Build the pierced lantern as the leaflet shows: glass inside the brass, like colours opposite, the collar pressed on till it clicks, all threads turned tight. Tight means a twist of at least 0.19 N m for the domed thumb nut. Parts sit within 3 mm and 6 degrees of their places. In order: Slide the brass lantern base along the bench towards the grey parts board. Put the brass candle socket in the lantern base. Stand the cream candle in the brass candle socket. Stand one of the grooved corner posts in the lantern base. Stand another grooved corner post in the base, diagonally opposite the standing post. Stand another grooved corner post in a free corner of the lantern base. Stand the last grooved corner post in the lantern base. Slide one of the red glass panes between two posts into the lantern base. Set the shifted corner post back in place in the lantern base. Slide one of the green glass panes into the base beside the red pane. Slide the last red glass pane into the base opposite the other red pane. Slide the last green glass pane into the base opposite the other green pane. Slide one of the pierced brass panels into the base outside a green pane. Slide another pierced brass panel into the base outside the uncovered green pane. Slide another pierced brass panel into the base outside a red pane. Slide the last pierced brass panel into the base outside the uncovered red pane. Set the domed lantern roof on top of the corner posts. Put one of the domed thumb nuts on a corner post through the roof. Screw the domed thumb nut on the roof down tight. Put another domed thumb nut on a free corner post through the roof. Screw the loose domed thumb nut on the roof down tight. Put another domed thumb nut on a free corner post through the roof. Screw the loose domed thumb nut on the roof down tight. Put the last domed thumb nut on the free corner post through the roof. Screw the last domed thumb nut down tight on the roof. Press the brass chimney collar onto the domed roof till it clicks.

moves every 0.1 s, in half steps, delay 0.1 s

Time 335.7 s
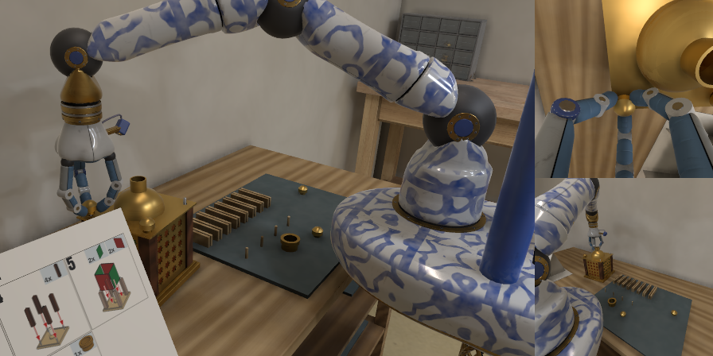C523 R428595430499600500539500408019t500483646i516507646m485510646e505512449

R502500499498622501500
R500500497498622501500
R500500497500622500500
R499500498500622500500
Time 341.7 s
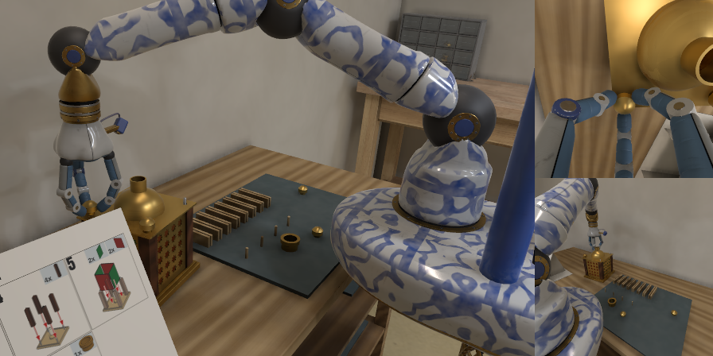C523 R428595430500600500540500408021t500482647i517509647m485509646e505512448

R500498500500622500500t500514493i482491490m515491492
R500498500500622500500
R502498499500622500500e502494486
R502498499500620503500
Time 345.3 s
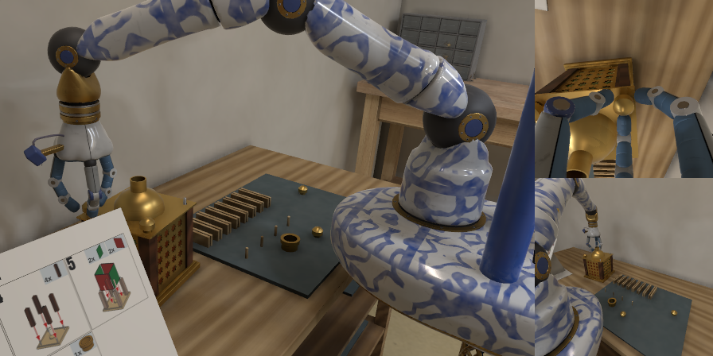C523 R427595430499600500429499570029t500478646i520511647m481512646e506509436

R500500500500380497500i499500499
R500500500500378497500i499500500
R500500500500378500500
R501500502500380500500
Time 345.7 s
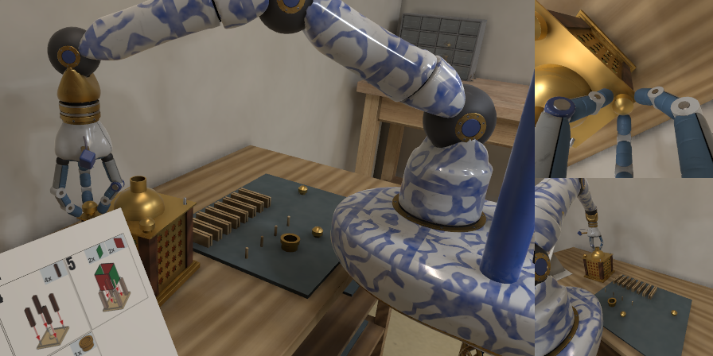C523 R427595430499600500401500489029t500477647i520511647m481511647e505509441

R500500500500380500500
R502500499500378497500
R502500499502378499500
R500498500500378500500
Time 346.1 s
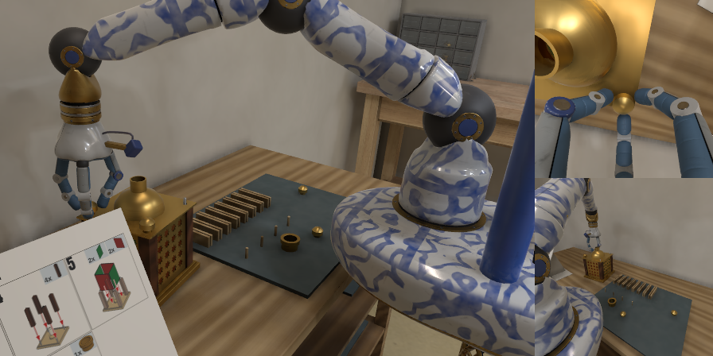C523 R428595430500600500447500415029t500477647i520511647m481511647e505510445

R500498500500378500500
R501500502502380499500
R500500500502380499500
R500500500502378499500
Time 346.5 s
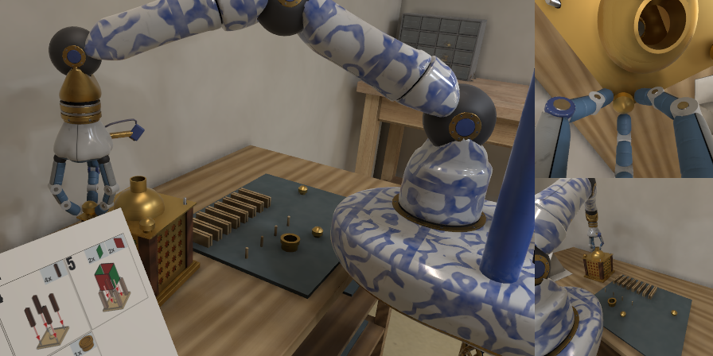C523 R428595430499600500533500406029t500477647i520511647m481511647e505512449

R500500500500378500500
R502500499500386500500
R500500500500430500500
R500500500500474500500
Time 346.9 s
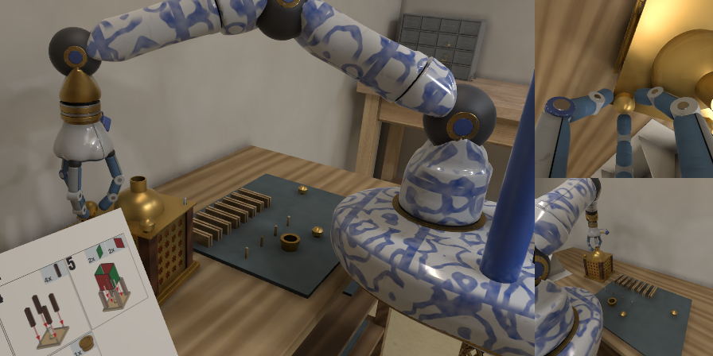C523 R428595430499600500592501461029t500477647i520511647m481511647e504514453

hold
hold
R500498500500514500500t500503500i497498500m503498500
R500498500500534500500t500506500i495497500m505497500
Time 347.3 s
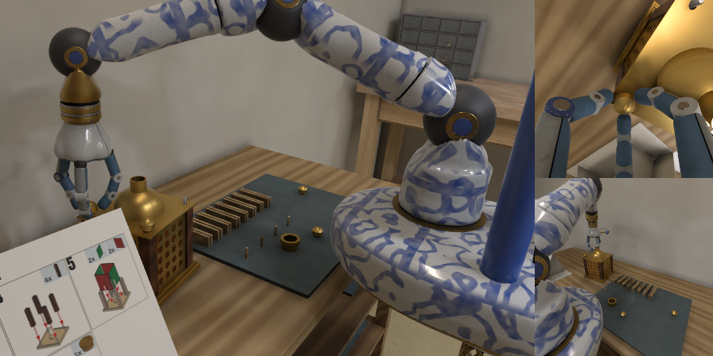C523 R428595430499600500593501464029t500478647i520511647m481511647e504514453

R500498500500570500500i495497500m505497500
R500500500500602500500t500506500i499500500m505497500
R502500499498616501500t500504498i495498497m504497497
R502500499498620501500t500509496i488494494m510493494
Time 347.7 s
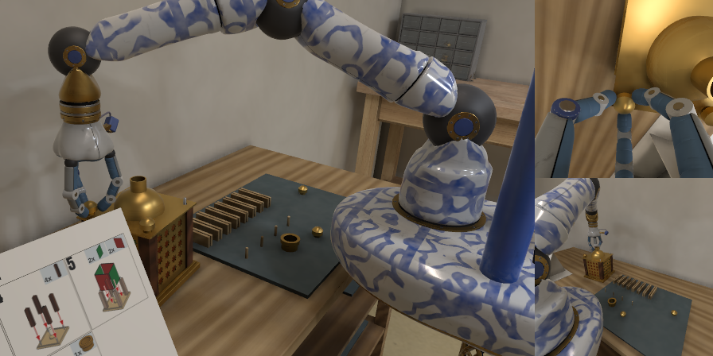C523 R428595430499600500559500419022t500482648i518509648m485510648e505512450

R503500500500622500500t500513493i482491491m515490491
R500500500500622500500t500515492i482491490m516490490
R500498500500622500500t500514493i483491491
R502498499498622501500
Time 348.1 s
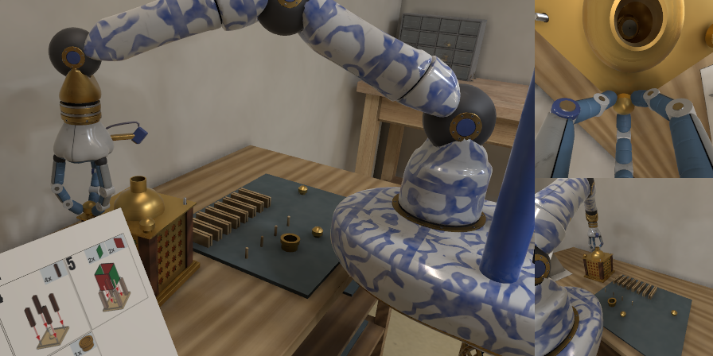C523 R428595430499600500474500403019t500482647i515509646m485508646e505510445

R502498499498622501500
R500498500500620500500
R500498500500622500500
R502498499498622501500
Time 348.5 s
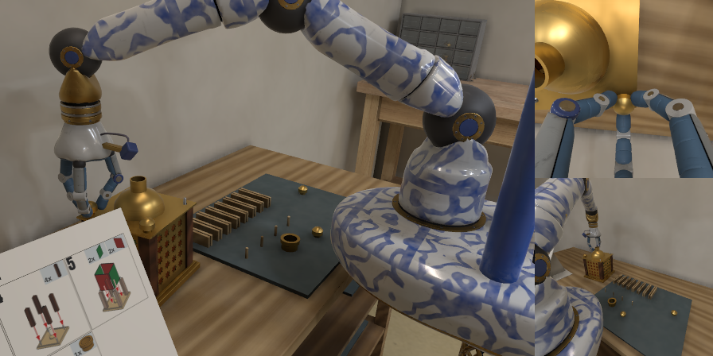C523 R428595430500600500408500460019t500482647i515509646m485508646e505509440

R502498499500622503500
R500498500500622500500
R500498500500622500500
R500498500500622500500i485490492m517491491
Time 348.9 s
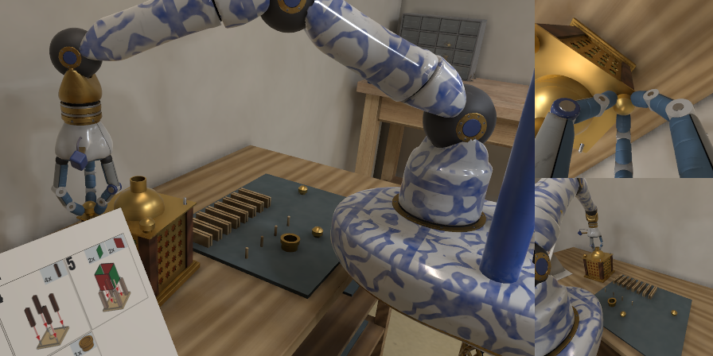C523 R428595430499600500407500537019t500483646i515509646m485508646e506509437

R500498500500622503500
R500498500500620503500
R500498500500620500500
R500498500500622500500
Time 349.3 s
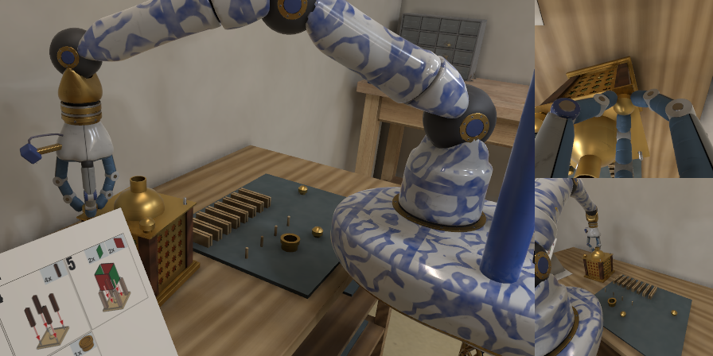C523 R428595430499600500481500598019t500483646i515509647m485509646e506509431

R500498500501622502500
R500498500500622503500
R500498500498622501500
R500498500500612500500
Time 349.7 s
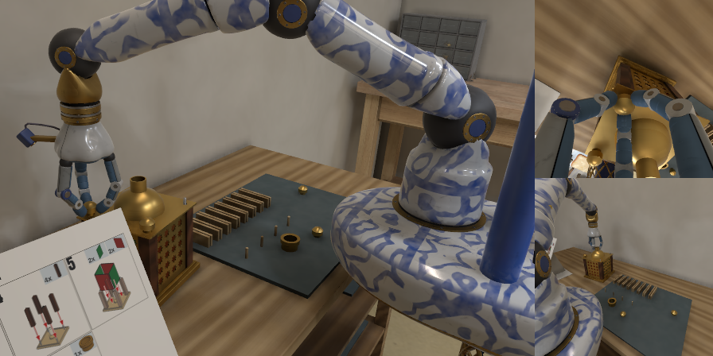C523 R428595430499600500565501576019t500483646i516509647m485509646e506510426

R500496500500570500500
R500496500500528500500
hold
hold
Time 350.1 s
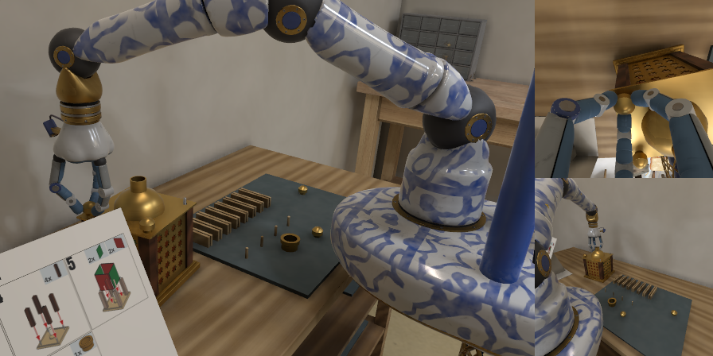C523 R428595430500600500591501541019t500483646i516509647m485509646e506511425

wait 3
R500494500
hold
Ri484489491
hold
hold
R500496500501486502500t500507497i492495496m509495496
R500496500500466500500t500500501i499500500m501500500
